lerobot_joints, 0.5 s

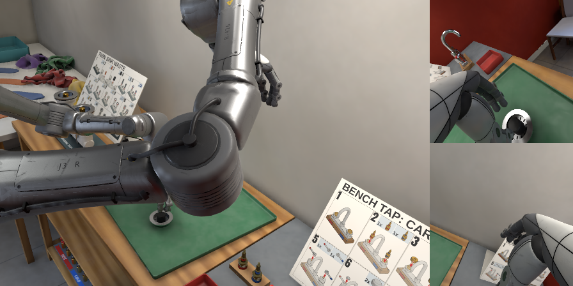R joints 88 54 -49 90 -111 94 -130, 668 -142 489, 0 0 -100, 100 0 0, 104, tips 9 -10 133, 25 112 135, 7 113 135, -11 113 131. L joints 36 35 -42 108 74 -76 -35, 550 80 82, -1 0 -100, 6 100 0, 39, tips 14 -23 134, 25 -78 136, 7 -78 135, -11 -44 71. Torso joints 853. Base. Camera 239 -785 843, 42 75 -51, 88 -46 5
{"right_j1.pos": 88.4, "right_j2.pos": 54.5, "right_j3.pos": -48.8, "right_j4.pos": 90.0, "right_j5.pos": -110.8, "right_j6.pos": 93.8, "right_j7.pos": -130.2, "right_grip.pos": 100, "right_thumb_x.pos": 8.8, "right_thumb_y.pos": -10.0, "right_thumb_z.pos": 133.1, "right_index_x.pos": 24.9, "right_index_y.pos": 112.2, "right_index_z.pos": 134.9, "right_middle_x.pos": 6.5, "right_middle_y.pos": 112.7, "right_middle_z.pos": 135.3, "right_ring_x.pos": -11.4, "right_ring_y.pos": 113.1, "right_ring_z.pos": 131.3, "left_j1.pos": 35.8, "left_j2.pos": 35.3, "left_j3.pos": -41.5, "left_j4.pos": 108.2, "left_j5.pos": 73.5, "left_j6.pos": -75.5, "left_j7.pos": -35.4, "left_grip.pos": 37, "left_thumb_x.pos": 14.1, "left_thumb_y.pos": -23.4, "left_thumb_z.pos": 134.0, "left_index_x.pos": 25.4, "left_index_y.pos": -77.8, "left_index_z.pos": 135.5, "left_middle_x.pos": 6.8, "left_middle_y.pos": -78.5, "left_middle_z.pos": 135.4, "left_ring_x.pos": -10.7, "left_ring_y.pos": -43.5, "left_ring_z.pos": 71.1, "t1.pos": 853.4, "forward.pos": 0.0, "left.pos": 0.0, "turn_left.pos": 0.0}

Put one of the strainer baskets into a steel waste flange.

{"right_j1.pos": 88.4, "right_j2.pos": 54.5, "right_j3.pos": -48.8, "right_j4.pos": 90.0, "right_j5.pos": -110.8, "right_j6.pos": 93.8, "right_j7.pos": -130.2, "right_grip.pos": 100, "right_thumb_x.pos": 8.8, "right_thumb_y.pos": -9.9, "right_thumb_z.pos": 133.1, "right_index_x.pos": 24.9, "right_index_y.pos": 112.2, "right_index_z.pos": 134.9, "right_middle_x.pos": 6.5, "right_middle_y.pos": 112.7, "right_middle_z.pos": 135.4, "right_ring_x.pos": -11.4, "right_ring_y.pos": 113.0, "right_ring_z.pos": 131.4, "left_j1.pos": 34.2, "left_j2.pos": 33.8, "left_j3.pos": -43.3, "left_j4.pos": 104.1, "left_j5.pos": 71.8, "left_j6.pos": -72.7, "left_j7.pos": -39.3, "left_grip.pos": 38, "left_thumb_x.pos": 14.3, "left_thumb_y.pos": -22.9, "left_thumb_z.pos": 133.7, "left_index_x.pos": 25.4, "left_index_y.pos": -78.2, "left_index_z.pos": 135.5, "left_middle_x.pos": 6.8, "left_middle_y.pos": -78.9, "left_middle_z.pos": 136.0, "left_ring_x.pos": -10.6, "left_ring_y.pos": -43.7, "left_ring_z.pos": 70.4, "t1.pos": 853.4, "forward.pos": 0.0, "left.pos": 0.0, "turn_left.pos": 0.0}
